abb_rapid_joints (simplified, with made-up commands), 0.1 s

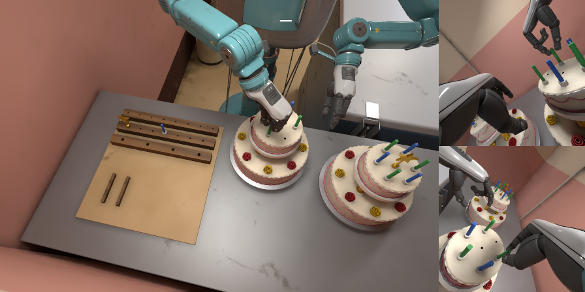R joints 87 8 -80 62 84 -57 -6, 577 53 270, 1 3 -100, 53 85 3, 2, tips 15 34 125, 16 58 126, 6 44 66. L joints 48 53 -64 131 0 -79 82, 494 209 234, 47 -3 -88, -88 -14 -46, 38, tips 15 -11 124, 15 -83 126, 6 -44 74. Torso joints 409. Base. Camera 948 3 842, -44 -10 -89, -22 98 0
T_ROB_R: MoveAbsJ [87.2,8.0,-80.1,62.0,84.4,-56.5,-5.9], v10, fine, tool0;
T_ROB_R: g_MoveTo 2.0;
T_ROB_R: Set_thumb [14.9,33.8,124.8];
T_ROB_R: Set_index [16.0,57.6,126.2];
T_ROB_R: Set_middle [6.1,43.8,65.9];
T_ROB_L: MoveAbsJ [47.8,53.4,-63.9,131.4,0.2,-78.9,81.8], v10, fine, tool0;
T_ROB_L: g_MoveTo 37.8;
T_ROB_L: Set_thumb [15.0,-10.7,124.4];
T_ROB_L: Set_index [14.8,-83.2,125.7];
T_ROB_L: Set_middle [6.5,-43.8,74.1];
Set_torso [409.4];
Set_base [0.0,0.0,0.0];

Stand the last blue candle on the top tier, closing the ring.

T_ROB_R: MoveAbsJ [89.7,11.6,-78.9,66.0,85.6,-59.2,-4.5], v200, fine, tool0;
T_ROB_R: g_MoveTo 9.5;
T_ROB_R: Set_thumb [15.0,29.6,124.8];
T_ROB_R: Set_index [15.0,63.6,126.3];
T_ROB_R: Set_middle [6.1,44.8,69.5];
T_ROB_L: MoveAbsJ [47.8,53.3,-64.0,131.4,0.1,-78.9,81.8], v10, fine, tool0;
T_ROB_L: g_MoveTo 38.0;
T_ROB_L: Set_thumb [14.9,-10.4,124.4];
T_ROB_L: Set_index [15.3,-82.7,125.7];
T_ROB_L: Set_middle [6.5,-43.9,73.6];
Set_base [0.1,-0.1,0.0];
